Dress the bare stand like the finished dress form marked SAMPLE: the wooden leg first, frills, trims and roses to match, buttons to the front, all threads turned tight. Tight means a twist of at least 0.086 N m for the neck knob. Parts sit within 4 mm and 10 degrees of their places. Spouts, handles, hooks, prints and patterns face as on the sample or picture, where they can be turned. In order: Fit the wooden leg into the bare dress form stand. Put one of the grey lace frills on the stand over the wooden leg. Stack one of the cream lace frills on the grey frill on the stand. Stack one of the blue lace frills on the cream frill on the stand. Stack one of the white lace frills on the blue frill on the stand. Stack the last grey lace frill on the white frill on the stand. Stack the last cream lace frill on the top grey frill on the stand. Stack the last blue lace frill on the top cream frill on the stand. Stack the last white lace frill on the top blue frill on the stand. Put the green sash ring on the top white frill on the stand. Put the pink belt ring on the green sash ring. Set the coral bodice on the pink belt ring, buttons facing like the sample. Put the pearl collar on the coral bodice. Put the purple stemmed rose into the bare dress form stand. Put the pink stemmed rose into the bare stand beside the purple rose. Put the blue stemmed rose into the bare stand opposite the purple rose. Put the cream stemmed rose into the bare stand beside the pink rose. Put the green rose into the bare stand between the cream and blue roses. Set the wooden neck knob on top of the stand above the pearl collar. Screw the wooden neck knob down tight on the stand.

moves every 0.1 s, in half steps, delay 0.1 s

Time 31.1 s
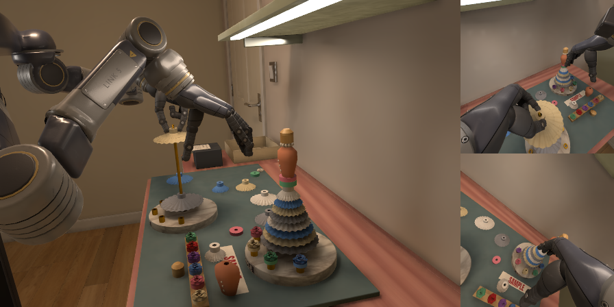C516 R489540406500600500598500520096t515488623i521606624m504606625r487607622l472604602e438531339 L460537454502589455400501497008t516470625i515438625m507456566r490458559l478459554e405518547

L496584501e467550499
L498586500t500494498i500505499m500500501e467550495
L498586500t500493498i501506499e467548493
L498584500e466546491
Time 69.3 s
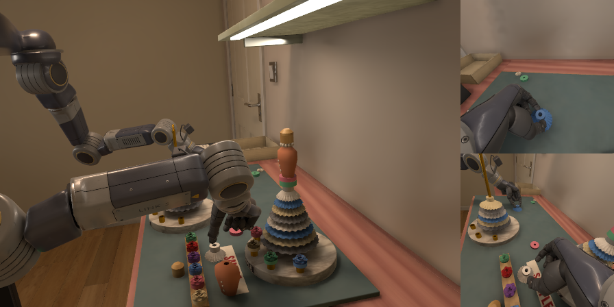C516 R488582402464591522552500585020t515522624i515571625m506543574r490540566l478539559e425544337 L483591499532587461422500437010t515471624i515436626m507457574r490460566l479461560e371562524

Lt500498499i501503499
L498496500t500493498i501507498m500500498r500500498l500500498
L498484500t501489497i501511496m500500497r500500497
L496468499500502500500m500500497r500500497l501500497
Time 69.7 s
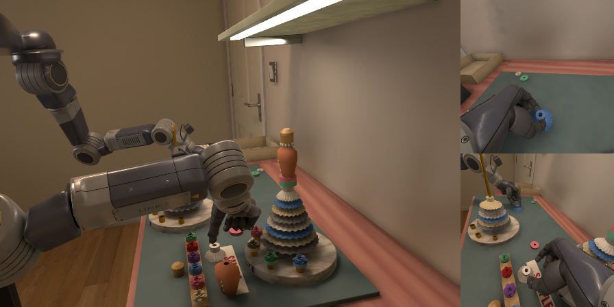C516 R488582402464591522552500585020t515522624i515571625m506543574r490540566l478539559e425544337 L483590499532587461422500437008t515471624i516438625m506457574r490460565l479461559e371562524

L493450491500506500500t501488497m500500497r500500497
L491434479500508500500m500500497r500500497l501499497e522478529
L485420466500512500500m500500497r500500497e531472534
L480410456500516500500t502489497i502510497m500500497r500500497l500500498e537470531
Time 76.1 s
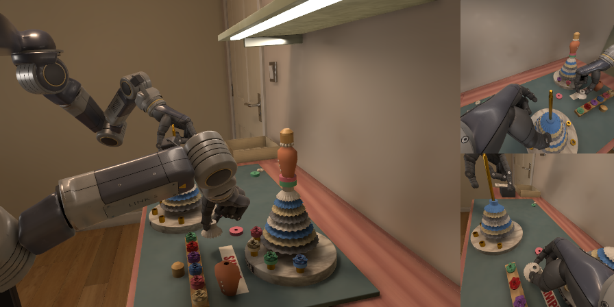C516 R483576409465591523555500583007t515532624i516563625m506545563r490543556l478542551e422546337 L461552462504587451400500491046t516495622i515410625m507457574r490460566l479461559e388549536

R474412556502512502500e528474498 L534524556500466502500t500495491i501510485
R473412554502514502500 L534530556500464502500t500495495i500502493
R473412552500514500500 L534532554502464500500t499501500i499499500
R471410553500516500500 L536532552502464500500t500497498i500502499m500500499r500500499l500500499
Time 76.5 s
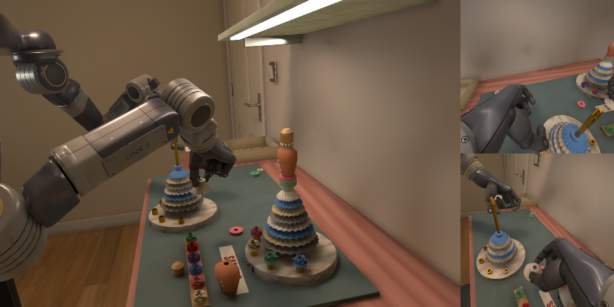C516 R478557421467591527563500578007t515532624i516563625m506545563r490543556l478542551e428540336 L469557474516587453406499465029t516484608i516423608m507457574r490460566l479461559e384552535

R469410553500516500500e546454508 L536530552502464500500i500502499m499500500r499500500l500501500
R467412553502518502500e548446511 L536530552502464500500t501495498i501504498m500500499r500500499l500500499
R467414553502520502500 L536530552502466500500t501500500i500501500m500500501r500500501l501500501
R465418553500520500500 L534530554502464502500t500501500e513502492
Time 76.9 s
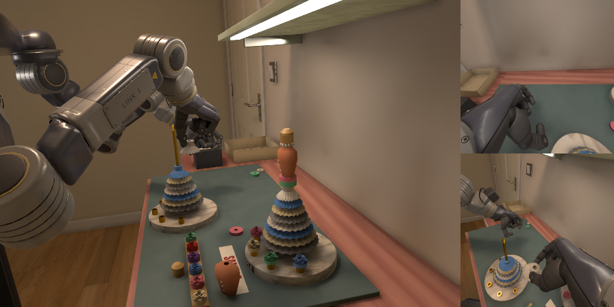C516 R472537433471591530572500569007t515532624i516563625m506545563r490543556l478542551e438529338 L478564486528588460419499441025t516481606i516425607m506457574r490460566l478461559e384555531

R460426558500518500500 L534530554500464502500i500499501l500500501e519500493
R462450558502518500500 L536528554502464500500e521500491
R465478553502516502500 L536528554502464500500e525498490
R472502542500512502500 L536526552502464500500
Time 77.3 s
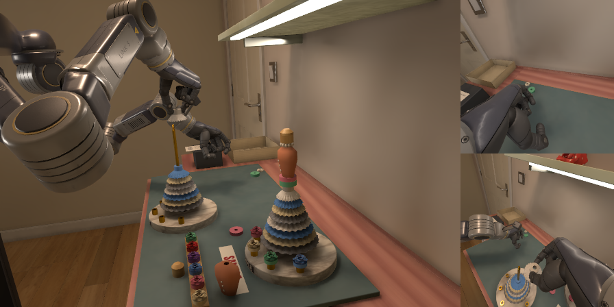C516 R464522446476591534581499558007t515532624i516563625m506545563r490543556l478542551e449516345 L487571499536588470438499421026t516482606i516425608m506457574r490460567l479461560e387555529

R480516531500510500500 L536524554502464500500
R488516516502506500500 L536524554502466500500
L536526554502466500500
Rt502510497 L538526551502464500500
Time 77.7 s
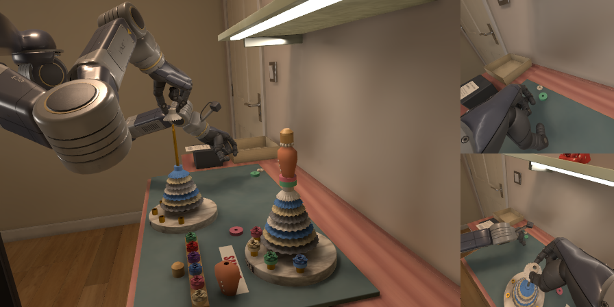C516 R460524453478591536585500552007t515532624i516563625m506545563r490543556l478542551e453515351 L496577511543589481462499408026t516482606i516425608m506457574r490460567l478461560e394554527

L537526549500464500500e549476491
L537530545500466500500
L534532540502468500500
L526528527502474500500
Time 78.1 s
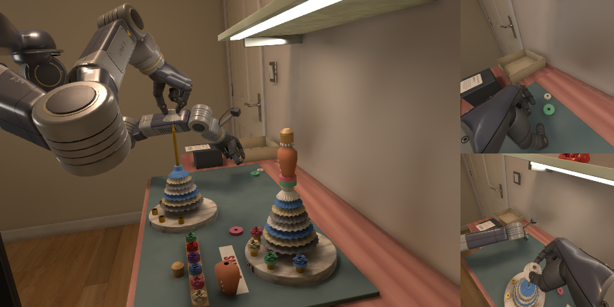C516 R460524453478590537585499552007t516532624i516563625m506545563r490543556l478542551e453515351 L505584523546589494488499401026t516482606i516425608m506457574r490460567l478461560e404550524

L518522512502482500500
L506514503500490500500
hold
hold
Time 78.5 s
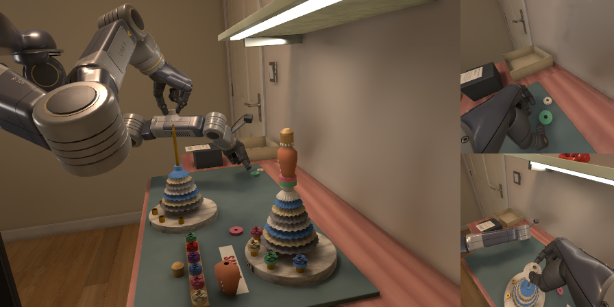C516 R460524453478590537585500552007t516532624i516563625m506545563r490543556l478542551e453515351 L509589527546589501502500400026t516482606i516425608m506457574r490460567l478461560e410547520

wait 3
R498500500
R498500500
R498500500
hold
hold
R498512498 L504512499
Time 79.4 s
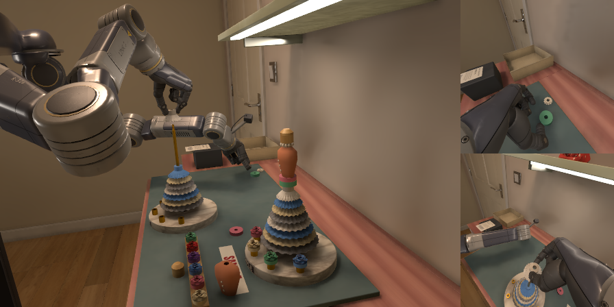C516 R460524453478590537585500552007t516532624i516563625m506545563r490543556l478542551e453515351 L509589527546589501503500400026t516482606i516425608m506457574r490460567l478461560e410547520

R497524496t501509498i501491498 L510526499
R497528496i501492498 L512530498
R495526497t501508498 L512526498
R496524499 L510522499
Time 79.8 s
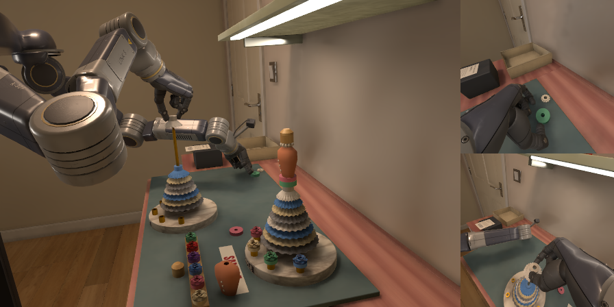C516 R460529453478590537585500552007t516532624i515563625m506545562r490543556l478542551e451518350 L511594527546589501503500400026t516482606i516425608m506457574r490460567l478461560e412547518

R498524500e493512493 L506518501500498500500t500497500i500504500
R498536500e489518491 L502510500t500496500i500505500
R498550500e482532490 L500502500500502500500t501496500i501505500
R498568498t501507498i501492498e472548490 Li501505500
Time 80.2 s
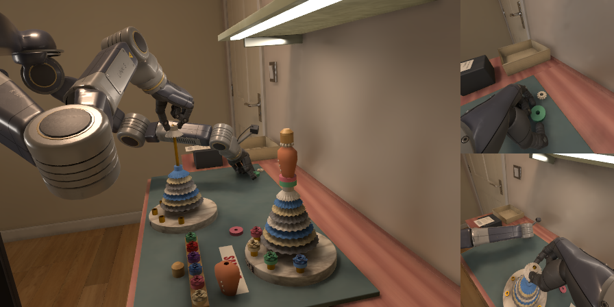C516 R460535453478590537585500552007t516532624i516563625m506545562r490543556l478542551e449522348 L513598527545589501503500400022t516480606i517428608m506457574r490460567l478461560e414547516

R498580498e468550488 Li501505500
R496572501e470542490 Lt500498500i500505500
R498556500 Lt500497500i500505500
R498538498 Lt500499499i500501499r500500499
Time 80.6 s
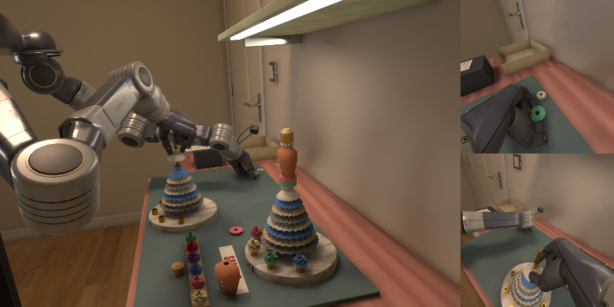C516 R460551453478590537585500552007t516532624i515563625m506545562r490543556l478542551e443532346 L513598527545589501502500400017t517477606i518434608m506457574r490460567l478461560e414547516

R498524498 Lt500497499i500503498m500500497r500500497l501500498
R498510500 Lt500496499i501504498
R498502500500498498500t501506498i501494498 Lt500496499i501505498m500500497r500500497l501500497
Rt500502500i500498500 Lt500496499i501506498m500500497r500500497
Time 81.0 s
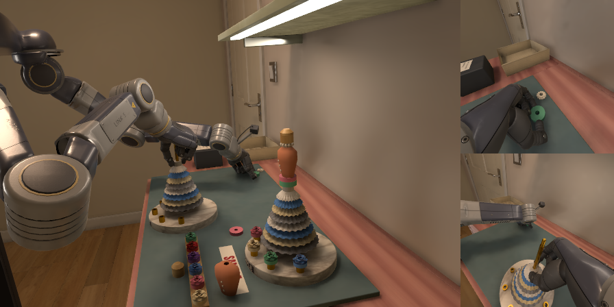C516 R460557453478590537585499552007t516532624i515563625m506545562r490543556l478542551e440536345 L513598527545589501502500400015t517475606i517434608m506457572r490460564l479461558e414547516

R498500500500502500500t500499500i500501500 Lm500500497r500500497l501500497
R498500500500502502500t500498500i500502500 Lm500500497r500500497
Rt500497500i500503500
Rt500496500i500504500 Lm500500497r500499497l500500498
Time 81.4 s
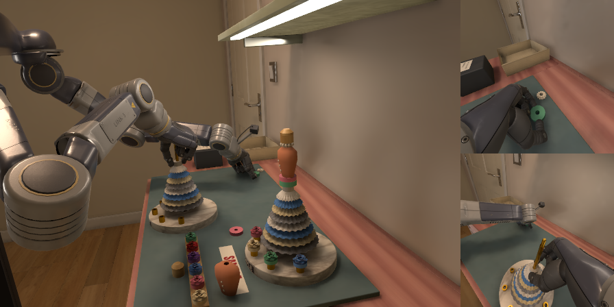C516 R460557453478590537585499552010t516530624i516565625m506545562r490543556l478542551e440536345 L513598527545589501502500400015t517475607i517434608m506457568r490460561l479461555e414547516

Rt500493500i500506500m500499505r500498504l500498504
Rm500499506l500499503 Lm500500497r500499497l500499498
Rm500500506r500498507l501498505
Rm500500506r500499504l501500503
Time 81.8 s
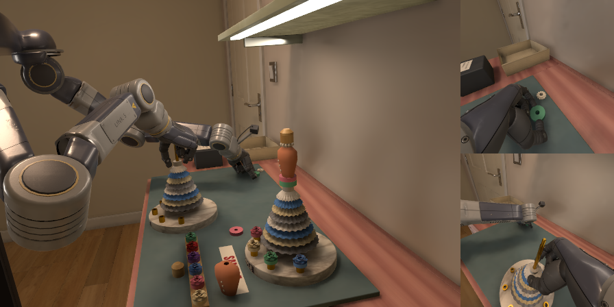C516 R460557453478590537585500552019t516524624i515571625m506544567r490542559l478540554e439536345 L513598527545589501502500400015t517475607i517434608m506457565r490459558l479460553e414547516

Rt499499500m500500505r500500504l500500503 Lm500499498r499499499l500499499
Rm500500502r500500502l500500502
Rm500500502r500500502
Rr500500502l500500501 L498496498m500499500r500498499l500499499
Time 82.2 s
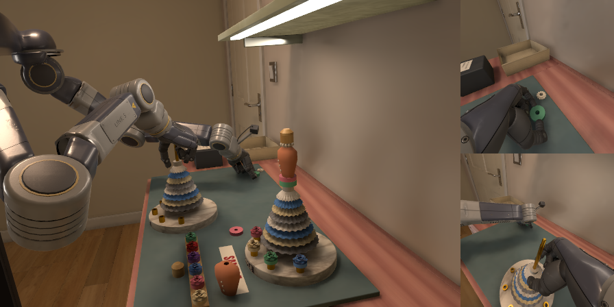C516 R460557453478590537585500552020t515522624i516572625m506544573r490541564l478540558e440536345 L513598527545589501502500400015t517475607i517434608m506456563r490458556l479459551e414547516

Rl501500501 L498492498
L498486500
Rr500499501 L498484500
L498484500
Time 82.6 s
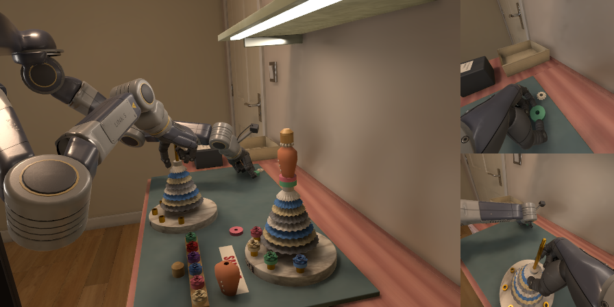C516 R460557453478590537585500552021t515522624i516572625m506544574r490541566l479540559e440536345 L513597527545589501502500400016t517475607i517434608m506455563r490457556l478458551e414547516

hold
hold
hold
Rt500499501i499502501
Rt500491502i499511502
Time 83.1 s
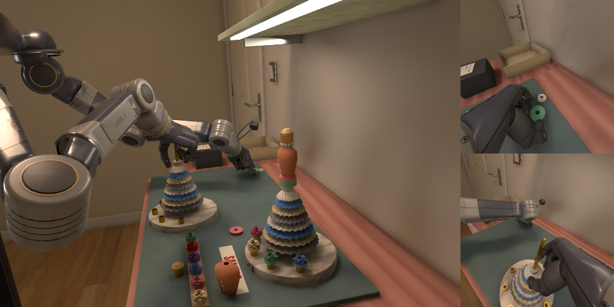C516 R460557453478590537585500552021t515522624i516572625m506544574r490540567l479540559e440536345 L513595527545589501502500400016t517475607i517434608m506455563r490457556l478458551e414546517

Rt500479501i499521501
Rt500472499i500525499
Rt501475497i501522496
hold
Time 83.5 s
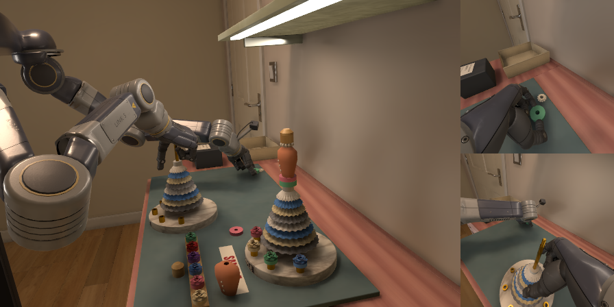C516 R460557453478590537585500552059t515497625i515597626m506544574r490540567l479540559e440536345 L513595527545589501502500400016t517475607i517434608m506455563r490457556l478458551e414546517

hold
hold
hold
hold
R503482492 L498482500
